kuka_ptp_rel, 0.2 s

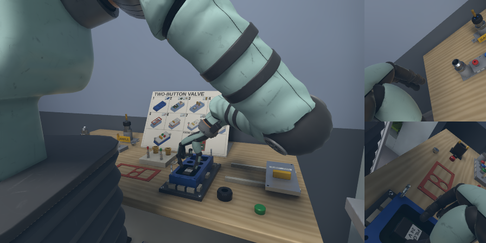R joints 1 47 -13 104 108 -91 -25, 304 -274 62, -20 6 -98, 32 95 -1, 19, tips 13 18 104, 13 61 105, 5 38 53. L joints 30 91 -22 121 93 -77 66, 429 361 328, 0 0 -100, -100 0 0, 81, tips 13 10 103, 18 -89 104, 3 -90 105. Torso joints 401. Base. Camera -255 -321 321, 97 11 -21, 10 -99 -3

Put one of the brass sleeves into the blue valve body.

R: PTP_REL {A1 -2.46, A2 1.20, A3 3.28, A4 6.96, A5 -2.45, A6 0.71, A7 1.89}
R: GRIP(18.5)
R: SET_middle({middle_x 0.0, middle_y -1.7, middle_z 4.9})
L: PTP_REL {A1 -0.06, A2 -0.03, A3 -0.01, A4 0.00, A5 -0.08, A6 0.05, A7 -0.01}
